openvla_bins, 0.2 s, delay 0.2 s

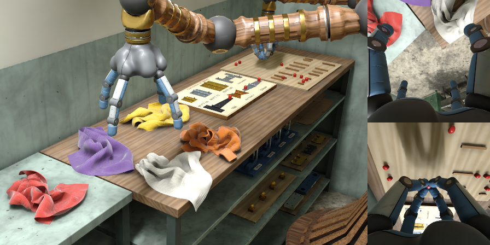R 374 -312 2241, -3 90 43, 24 42 -87, 7, tips 0 -13 178, 13 0 178, 0 14 178, -14 0 177. L -110 -24 1184, -2 90 43, 49 -36 79, 195, tips 0 110 179, 110 0 179, 0 -110 179, -110 0 179. Base. Camera 746, 2 -90 -43

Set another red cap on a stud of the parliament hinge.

102 140 102 128 128 128 0 128 128 128 128 128 128 128 128 128 128 128 128 128 128 128 128 128 128 255 128 128 128 128 128 128 128 128 128 128 128 128 128 128 128
